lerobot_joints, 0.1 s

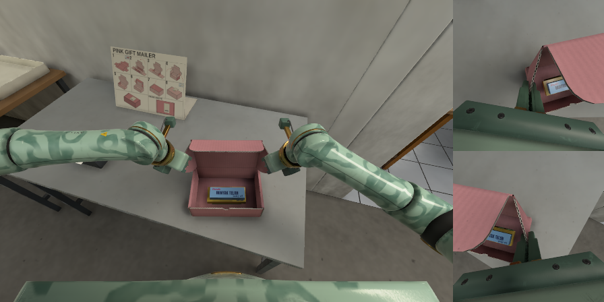R joints 38 38 -53 120 70 -104 69, 437 -140 966, 38 17 -91, 41 -91 0, 3. L joints 76 45 -97 119 69 -76 78, 443 139 966, 38 -18 -91, -45 -90 -1, 3. Torso joints 417. Base. Head 0 52. Camera 116 0 1447, 62 0 -79, 0 -100 0
{"right_j1.pos": 38.4, "right_j2.pos": 37.8, "right_j3.pos": -52.7, "right_j4.pos": 120.1, "right_j5.pos": 69.7, "right_j6.pos": -103.9, "right_j7.pos": 68.9, "right_grip.pos": 2, "left_j1.pos": 76.1, "left_j2.pos": 45.3, "left_j3.pos": -97.5, "left_j4.pos": 118.8, "left_j5.pos": 69.1, "left_j6.pos": -75.8, "left_j7.pos": 78.0, "left_grip.pos": 2, "t1.pos": 417.1, "forward.pos": 0.0, "left.pos": 0.0, "turn_left.pos": 0.0, "pan.pos": 0.0, "tilt.pos": 52.0}

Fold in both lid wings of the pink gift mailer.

{"right_j1.pos": 39.3, "right_j2.pos": 32.5, "right_j3.pos": -54.3, "right_j4.pos": 118.4, "right_j5.pos": 67.4, "right_j6.pos": -112.7, "right_j7.pos": 86.0, "right_grip.pos": 0, "left_j1.pos": 75.7, "left_j2.pos": 40.1, "left_j3.pos": -97.0, "left_j4.pos": 117.2, "left_j5.pos": 69.4, "left_j6.pos": -84.8, "left_j7.pos": 96.3, "left_grip.pos": 0, "t1.pos": 417.1, "forward.pos": 0.0, "left.pos": 0.1, "turn_left.pos": 0.0, "pan.pos": 0.0, "tilt.pos": 52.0}
